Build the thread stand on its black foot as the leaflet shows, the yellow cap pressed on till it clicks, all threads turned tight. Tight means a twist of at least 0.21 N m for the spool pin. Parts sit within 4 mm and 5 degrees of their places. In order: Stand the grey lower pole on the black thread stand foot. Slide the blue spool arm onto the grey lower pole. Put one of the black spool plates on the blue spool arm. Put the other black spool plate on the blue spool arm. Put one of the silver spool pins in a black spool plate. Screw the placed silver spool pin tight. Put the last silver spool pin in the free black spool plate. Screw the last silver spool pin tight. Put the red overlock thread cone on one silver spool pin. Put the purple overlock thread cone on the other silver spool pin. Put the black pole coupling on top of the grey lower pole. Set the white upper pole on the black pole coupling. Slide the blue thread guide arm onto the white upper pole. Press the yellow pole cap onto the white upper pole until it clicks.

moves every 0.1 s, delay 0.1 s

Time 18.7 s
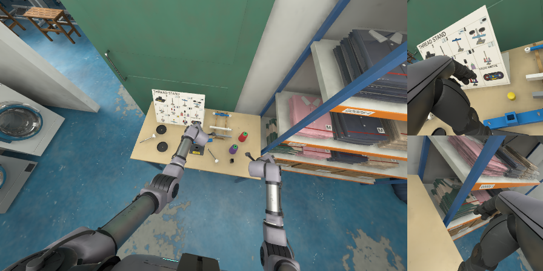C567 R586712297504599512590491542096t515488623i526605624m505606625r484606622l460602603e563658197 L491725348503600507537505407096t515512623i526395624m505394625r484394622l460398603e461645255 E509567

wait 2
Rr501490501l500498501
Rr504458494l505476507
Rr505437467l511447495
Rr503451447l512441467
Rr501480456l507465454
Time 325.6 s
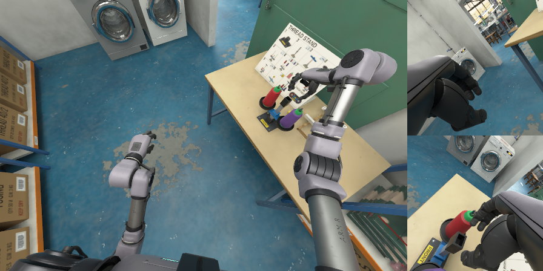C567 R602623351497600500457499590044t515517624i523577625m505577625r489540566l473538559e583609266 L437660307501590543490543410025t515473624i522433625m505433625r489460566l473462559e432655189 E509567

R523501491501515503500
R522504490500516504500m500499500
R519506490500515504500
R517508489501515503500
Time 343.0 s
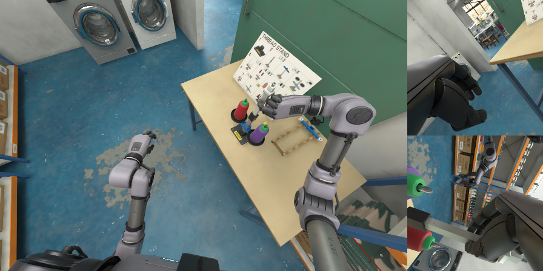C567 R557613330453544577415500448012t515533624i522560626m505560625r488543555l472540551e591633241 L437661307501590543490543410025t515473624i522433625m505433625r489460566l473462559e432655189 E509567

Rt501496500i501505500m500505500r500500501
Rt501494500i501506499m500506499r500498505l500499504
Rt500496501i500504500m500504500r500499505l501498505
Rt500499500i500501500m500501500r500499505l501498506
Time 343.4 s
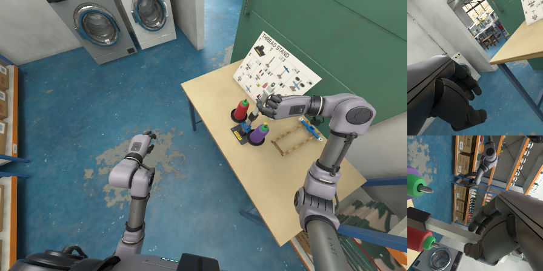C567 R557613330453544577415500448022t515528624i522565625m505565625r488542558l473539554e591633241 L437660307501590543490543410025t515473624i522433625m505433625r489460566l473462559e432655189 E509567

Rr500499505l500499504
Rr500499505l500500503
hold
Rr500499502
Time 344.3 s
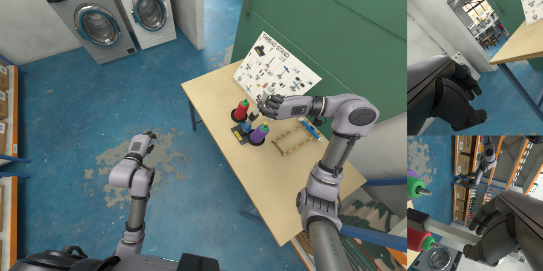C567 R558612328453544577415500448026t515526624i522568625m505568625r489540566l473538559e593633240 L437660307501590543490543410025t515473624i522433625m505433625r489460566l473462559e432655189 E509567

R522492482496505502500t500498500i500501500m500501500
R534504494490513505500i500501500m500501500
R538512504488517506500
R534515509488517507500
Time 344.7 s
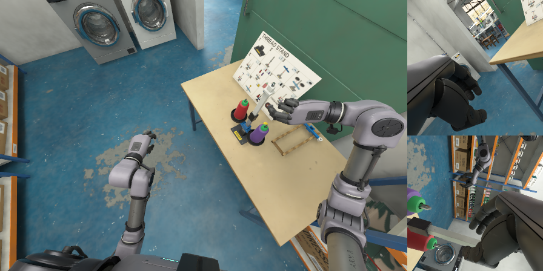C567 R568610322459548578410494456030t515524624i522569625m505569625r489540566l473538559e606628230 L437661307501590543490543410025t515473624i522433625m505433625r489460566l473462559e432655189 E509567

R527514511489515507500t500499500i500501500m500501500
R525514511489516506500
R523513510489515506500
R521511509490514506500
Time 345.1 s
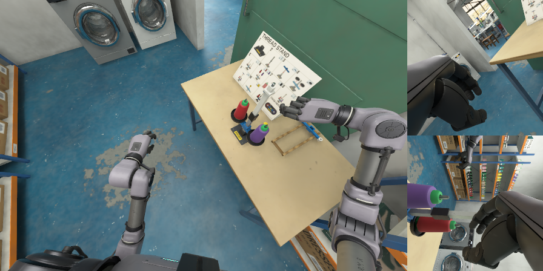C567 R582616326473558577404479482032t515523624i523570625m505570625r489540566l473538559e610627225 L437660307501590543490543410025t515473624i522433625m505433625r489460566l473462559e432655189 E509567

R520510509491515506500t500499500i500501500m500501500
R520511510490516506500
R520511510490516507500
R518509509491515507500
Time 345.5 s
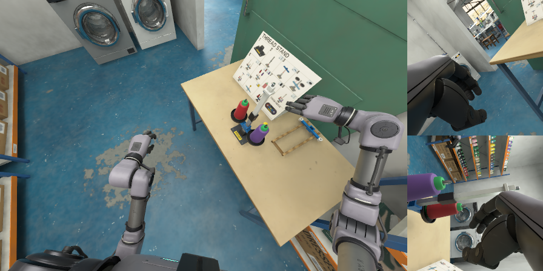C567 R592622330483568571405469508033t515523624i523571625m505571625r489540566l473538559e610627224 L437660307501590543490543410025t515473624i522433625m505433625r489460566l473462559e432655189 E509567

R516509507492514506500t500499500
R516509507492515506500
R516509507491516507500i500501500m500501500
R516509507491516508500
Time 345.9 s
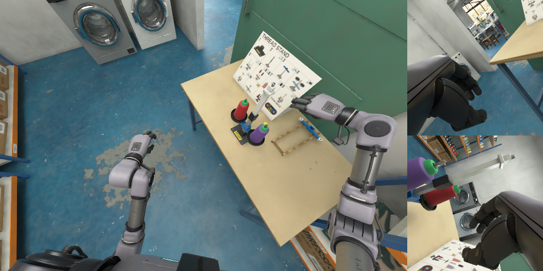C567 R600626334491576564414462534034t515522624i523572625m505572625r489540566l473538559e609628224 L437660307501590543490543410025t515473624i522433625m505433625r489460566l473462559e432655189 E509567

R516509507492516508500t500499500
R514508506493515507500
R514508505494515507500i500501500m500501500
R515509505493516508500
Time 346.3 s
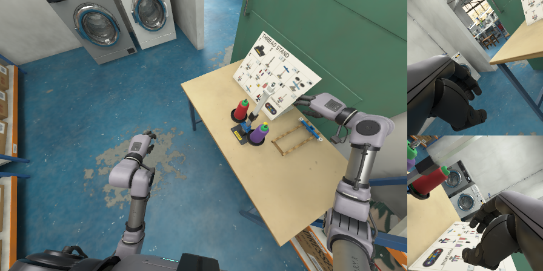C567 R607630336496583555430458558036t515521624i523572625m505572625r489540566l473538559e607630225 L437660307501590543490543410025t515473624i522433625m505433625r489460566l473462559e432655189 E509567

R515509504493516508500t500499500
R515509504494516508500
R514509503494516508500
R513508503494515508500
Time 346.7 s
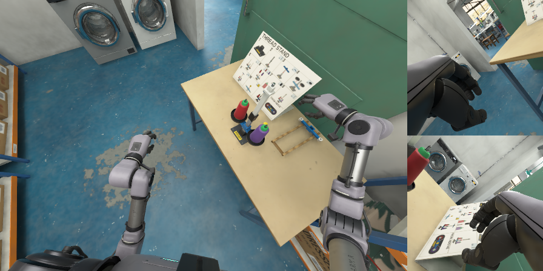C567 R613634338497588547452457576038t515521624i523573625m505573625r489540566l473538559e605631226 L437660307501590543490543410025t515473624i522433625m505433625r489460566l473462559e432655189 E509567

R513508503495515507500t500499500i500501500m500501500
R514509502495516507500
R515510501495517508500i500501500m500501500
R515509501495516508500
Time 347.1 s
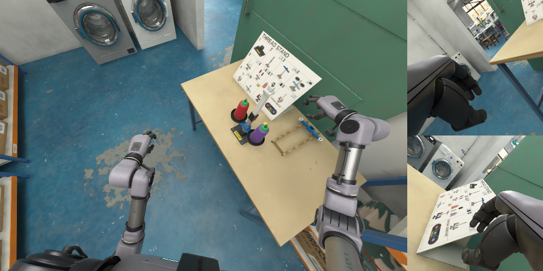C567 R620638339496591540477460589039t515520624i523574625m505574625r489540566l473538559e603633227 L437660307501590543490543410025t515473624i522433625m505433625r489460566l473462559e432655189 E509567

R514508500496515508500t500499500i500501500m500501500
R514508500496515507500
R515510499496516507500t500499500
R515510499496516508500
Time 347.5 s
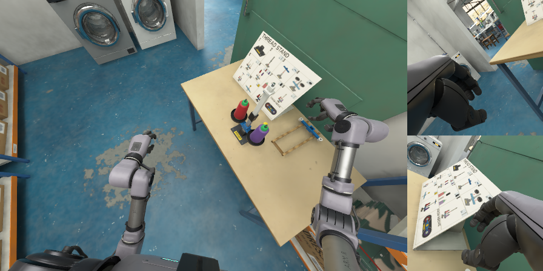C567 R626642339493593535504465594041t515519624i523575625m505575625r489540566l473538559e601633228 L437660307501590543490543410025t515473624i522433625m505433625r489460566l473462559e432655189 E509567

R516511498496517508500t500499500i500501500m500501500
R516510498497516507500
R516510498497516507500t500499500
R515510497497515506500
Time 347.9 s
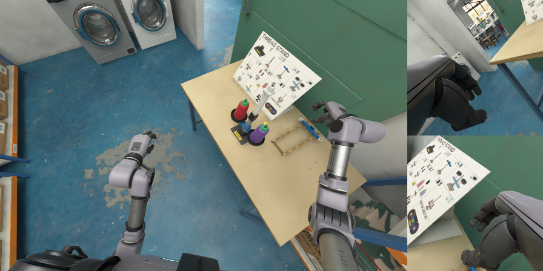C567 R633647338490594532532473591042t515518624i523576625m505576625r489540566l473538559e600634230 L437660307501590543490543410025t515473624i522433625m505433625r489460566l473462559e432655189 E509567

R515510497497515506500t501499500i500501500m500501500
R516512497497516506500
R517512497498516506500t500498500i500501500
R518513496498516507500
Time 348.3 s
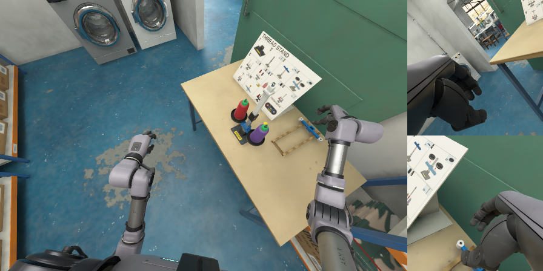C567 R640652337487594530555481582044t515518624i523577625m505577625r489540566l473538559e598634231 L437660307501590543490543410025t515473624i522433625m505433625r489460566l473462559e432655189 E509567

R518513496497516506500i500501500m500501500
R519513496497516506500
R519514497498516506500t500499500i500501500m500501500
R518514498498515505500
